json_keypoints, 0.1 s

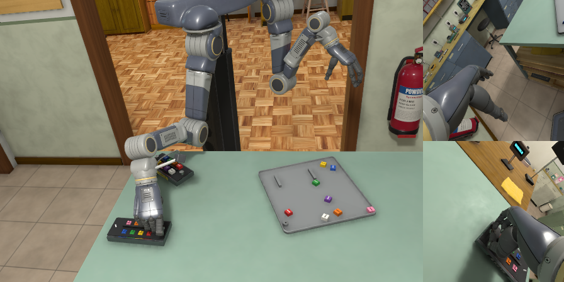R 288 -664 28, 0 0 -100, 76 -65 0, 3, tips 17 34 106, 18 59 108, 6 45 63, -10 43 56, -22 42 51. L 371 200 138, 0 0 -100, -100 0 0, 96, tips 15 12 123, 21 -106 124, 4 -106 125, -13 -107 122, -28 -104 102. Base. Camera 940 -1014 775, -62 56 -55, 72 68 -12
{"right": {"points": [287.8, -663.5, 148.5, 279.4, -656.1, 28.5, 296.8, -671.0, 28.5], "thumb": [17.0, 34.2, 105.7], "index": [18.1, 59.2, 108.0], "middle": [6.2, 45.1, 62.7], "ring": [-10.0, 43.2, 56.2], "little": [-22.0, 42.0, 51.2]}, "left": {"points": [370.7, 200.0, 257.7, 312.5, 200.4, 137.8, 428.5, 200.4, 137.6], "thumb": [15.1, 12.0, 123.1], "index": [21.1, -105.7, 124.2], "middle": [4.0, -106.2, 125.3], "ring": [-12.5, -106.9, 121.6], "little": [-28.1, -104.4, 102.2]}, "base": [0.0, 0.0, 0.000]}

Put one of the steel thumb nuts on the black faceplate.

{"right": {"points": [287.4, -662.8, 145.5, 281.9, -653.2, 25.6, 291.9, -670.5, 25.5], "thumb": [17.2, 39.0, 104.2], "index": [19.3, 52.5, 104.5], "middle": [6.2, 44.4, 63.1], "ring": [-10.1, 43.4, 56.0], "little": [-21.7, 42.0, 51.3]}, "left": {"points": [370.8, 199.8, 257.8, 312.6, 200.2, 137.9, 428.6, 200.2, 137.7]}, "base": [0.0, 0.1, 0.000]}
